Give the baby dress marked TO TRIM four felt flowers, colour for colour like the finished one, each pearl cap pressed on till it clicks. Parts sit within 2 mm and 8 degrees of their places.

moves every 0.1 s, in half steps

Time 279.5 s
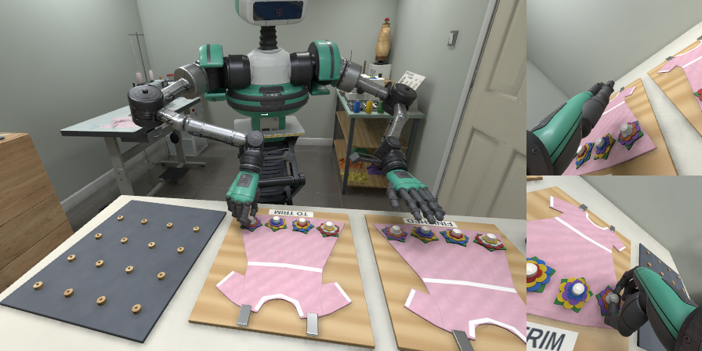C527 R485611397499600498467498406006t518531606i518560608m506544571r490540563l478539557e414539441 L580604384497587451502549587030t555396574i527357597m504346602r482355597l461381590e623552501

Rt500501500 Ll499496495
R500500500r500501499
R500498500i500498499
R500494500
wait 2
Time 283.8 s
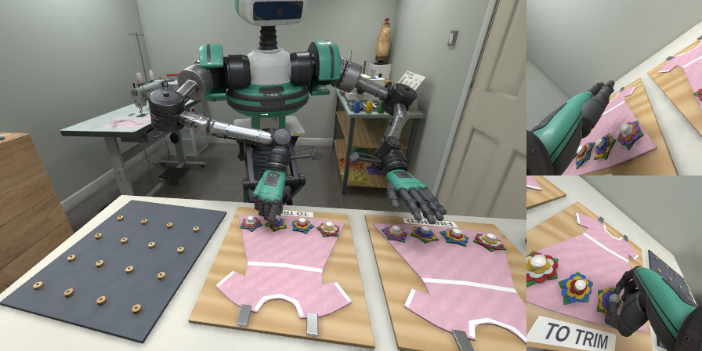C527 R503610396499600498467498406006t518531606i518561608m507544570r491541562l479539557e430541435 L580604384497587451502549587030t555396574i527357597m504346602r482355597l460379587e623552501

hold
hold
R500502500 Ll500497496
R499504501i500498499
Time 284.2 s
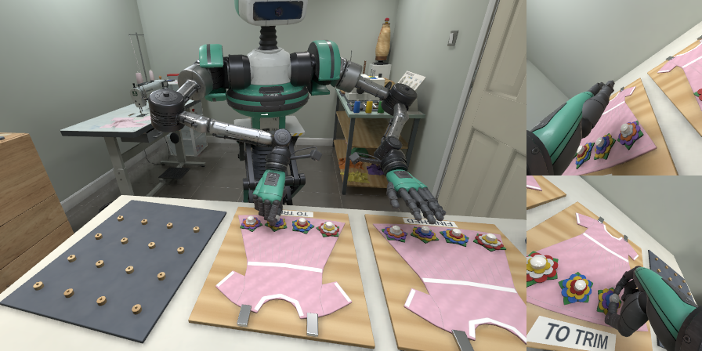C527 R503610396499600498467497406006t518531606i518561608m507544570r491541562l479539557e430541436 L580604384497587451502549587030t555396574i527357597m504346602r482355597l461381589e623552501

R499504501i500499500
Rt500499500i500501500
Rt500498500
Rt500497501i500502500
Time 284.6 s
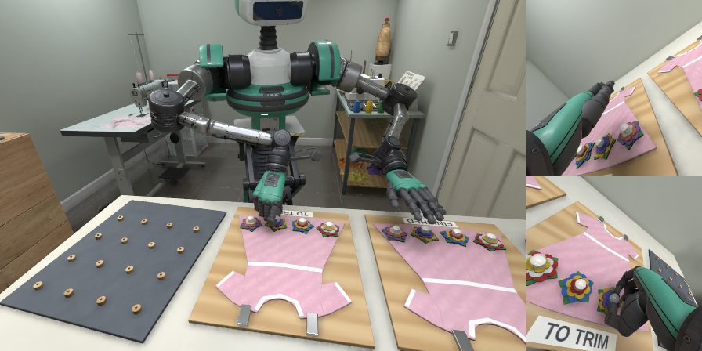C527 R503610396499600498467497406007t518530606i518562608m507544570r491541562l479539557e430541436 L580604384497587451502549587030t555396574i527357597m504346602r482355597l461379588e623552501

Rt500497500i500503500 Ll499498497
Ri500504500
Ri499504500m500500501r500500501l500500501
Rm500500502r500500502l500500502
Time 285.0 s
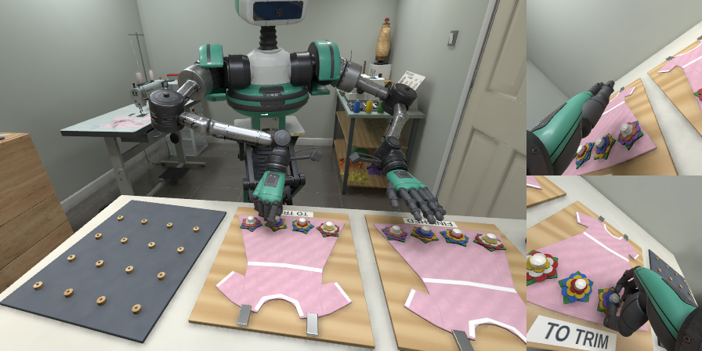C527 R503611396499600498467497406012t518527607i518566608m506544571r491541562l479539557e430541436 L580604384497587451502549587030t555396574i527357597m504346602r482355597l461380588e623552501

Ri500501499m500500503
Rr499500502l500500502
Rm500500502
Rr500500502
hold
R503488500
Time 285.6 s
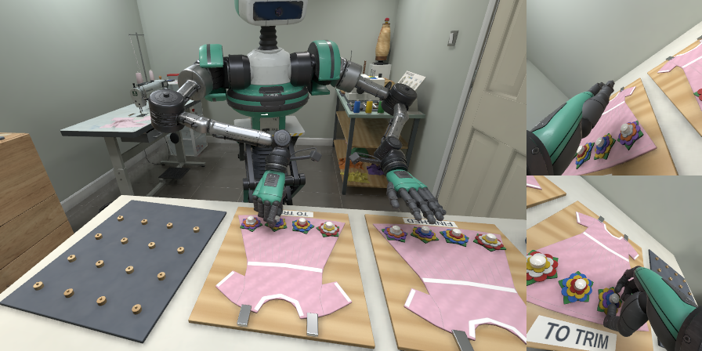C527 R503610396499600498467497406013t518527607i518567607m506543574r490541566l478539559e430541436 L580604384497587451502549587030t555396574i527357597m504346602r482355597l461380588e623552501

R504468499
R528460495
R567474490
R590496488
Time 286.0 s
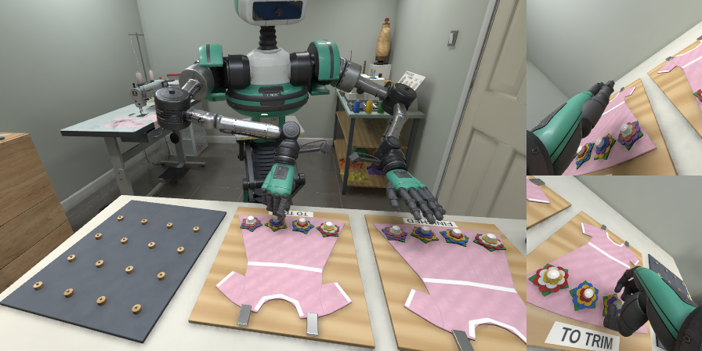C527 R512605395499600498467498406013t518527607i518567607m506543574r490541566l478539559e435540434 L580603384497587451502549587030t555396574i527357597m504346602r482355597l461379588e623552501

R578508487
R548520493
R520530498
R503528500
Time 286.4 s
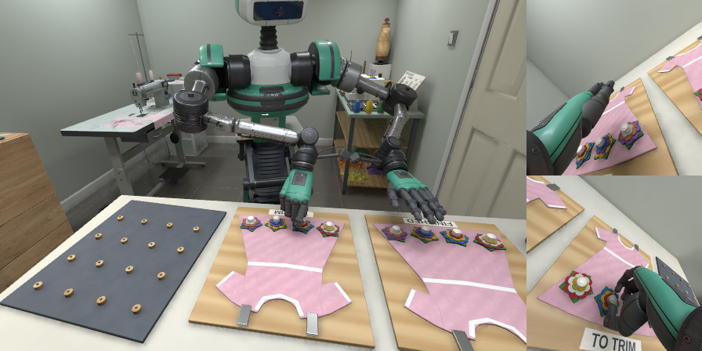C527 R520609393499600498467498406013t518527607i518567607m506543574r490541566l478539559e447542433 L581604384497587451502549587030t555396574i527357597m504346602r482355597l461379588e623552501

R499516499
hold
hold
hold
Rt500505500i500495500
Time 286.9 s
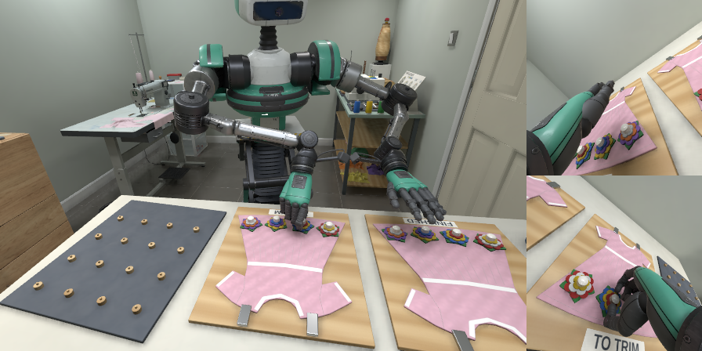C527 R520611393499600498467497406013t518527607i518567607m506543574r490541566l478539559e447543434 L580604384497587451502549587030t555396574i527357597m504346602r482355597l460379588e623552501

hold
hold
Rt500498500i501495500
Ri501495500
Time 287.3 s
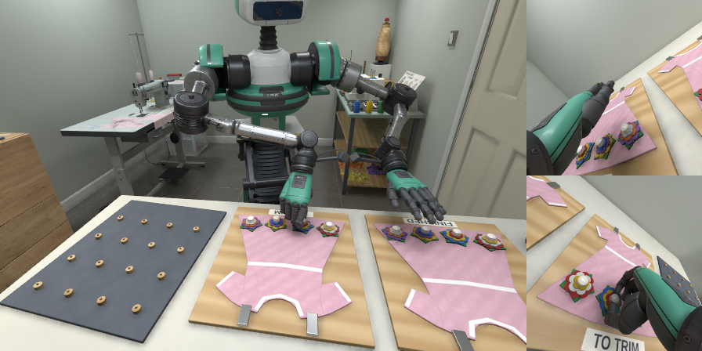C527 R520611393499600498467497406007t517531607i518562608m507543574r490541566l478539559e447543434 L580604384497587451502549587030t555396574i527357597m504346602r482355597l460379588e623552501

Ri500500501
Rt500501499i500500499m500500499r500500499l501500499
Rm500500498r500500498l501500498
Rt500503499i500498499m500500497r500500497
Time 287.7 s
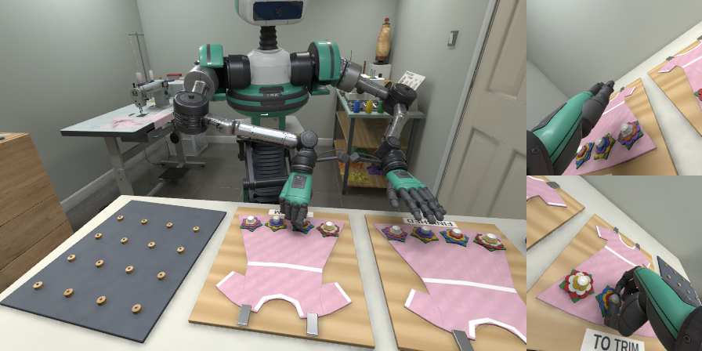C527 R520611393499600498467497406008t518530606i518561607m507543573r490541565l479539558e447543434 L580604384497587451502549587030t555396574i527357597m504346602r482355597l460379588e623552501

hold
Rm500500498l500500499
hold
Rr500500499
hold
R499496501
R499494501
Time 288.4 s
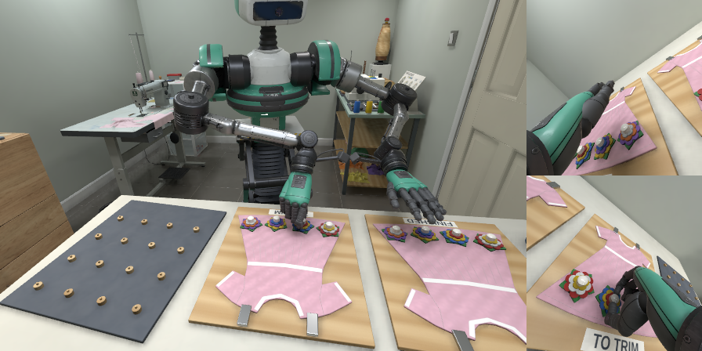C527 R520610393499600498467497406006t518531606i518560608m507543570r491541563l479539557e447543434 L580604384497587451502549587030t555396574i527357597m504346602r482355597l460379588e623552501

R500494500
hold
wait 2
Ll500500499
hold
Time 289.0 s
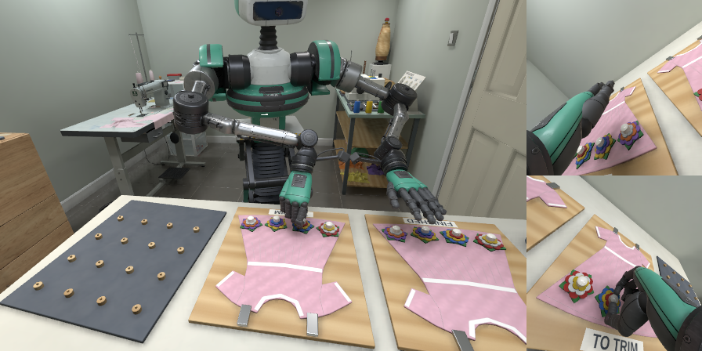C527 R520610393499600498467497406006t518531606i518560608m507543570r491541563l479539557e447542434 L580604384497587451502549587030t555396574i527357597m504346602r482355597l460379588e623552501

hold
R500496500 Ll499497496
R500490500i500500501
R506476500t500499500i500501500
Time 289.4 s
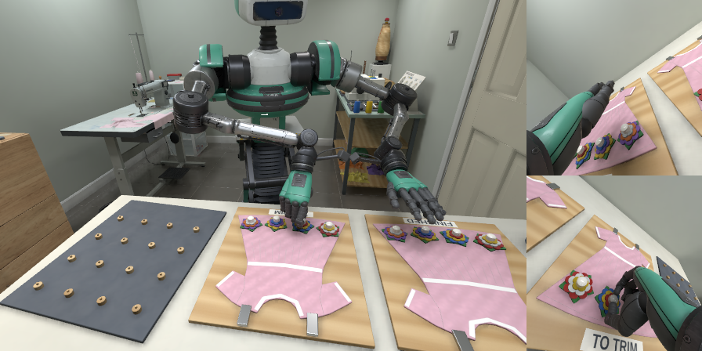C527 R520610393499600498467497406006t518531606i518560608m507543570r491541563l479539557e447542433 L580604384497587451502549587030t555396574i527357597m504346602r482355597l461380589e623552501

R519466496t500497500i500503500
R553474486t499495500i499506499m500500501r500500501l500500501
R581490479t500498500m500500502r500500502l500500502 Ll500498497
R581506482m500500503
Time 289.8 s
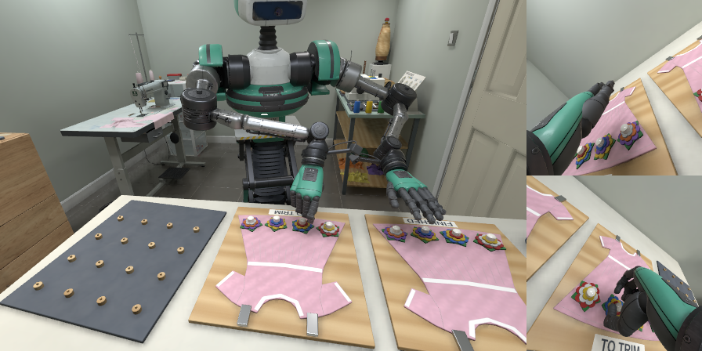C527 R529605390499600498467498406012t517527606i517565608m507543571r491541564l479539558e456540434 L580603384497587451502549587030t555396574i527357597m504346602r482355597l460379588e623552501

R558516486500500500500i500501500r500500502
R529528493l500500501
R509530497m500500501
R500522500
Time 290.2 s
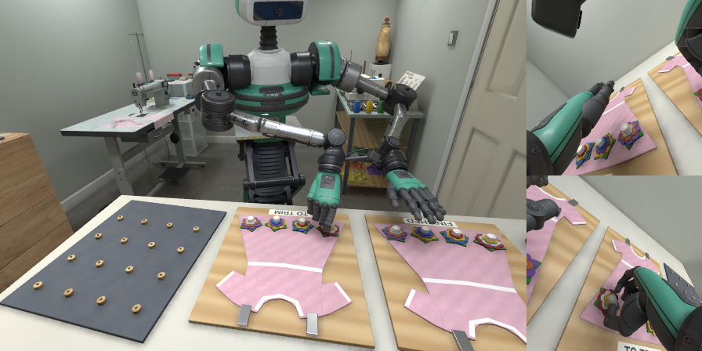C527 R537609388499600498467498406012t518528606i517566608m507543573r491541565l479539559e466542436 L580604384497587451502549587030t555396574i527357597m504346602r482355597l461380588e623553501

R500510500
hold
hold
Rt500502500i500497500
